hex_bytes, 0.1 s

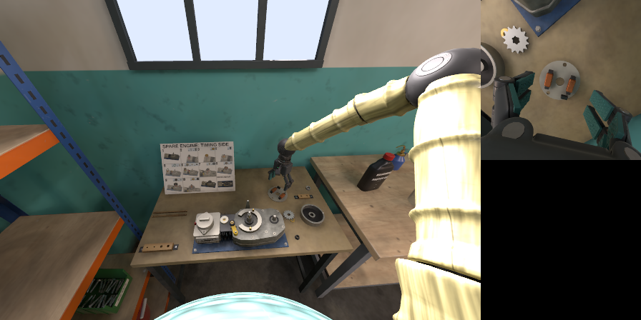R 217 647 631, 0 100 -1, -65 0 76, 96. Camera 1574, 0 61 79, 100 0 0

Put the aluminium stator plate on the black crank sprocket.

7ED8048AF8038037EB24C
